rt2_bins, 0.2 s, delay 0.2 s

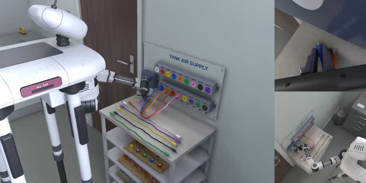R 857 231 21, 49 44 -75, 66 -75 -1, 13. Base. Camera -256 -932 924, 59 66 -47, 75 -66 0

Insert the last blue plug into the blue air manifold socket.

0 107 118 146 128 128 115 254 128 128 128
